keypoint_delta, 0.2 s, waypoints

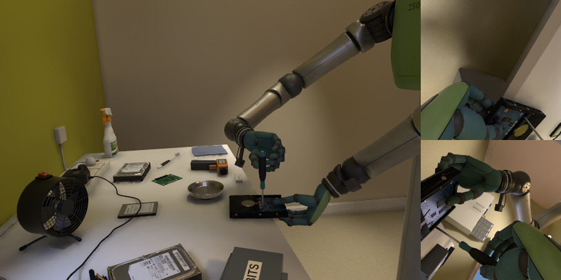R 122 237 680, -26 14 -96, 97 6 -25, 13, tips 14 31 126, 21 59 125, 4 58 124, -12 66 122, -27 70 109. L 166 369 704, -96 6 29, -1 -98 18, 10, tips 16 -30 126, 22 -57 124, 4 -54 121, -12 -53 120, -28 -62 109. Camera 373, -1 24 97, 100 4 0

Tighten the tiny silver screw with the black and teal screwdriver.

R479499502551503487527502500t502528490i499487495m501489494r500500501l500500500 L500501500500511498500491501t499478494i499509497m501505497r500500500l500499500
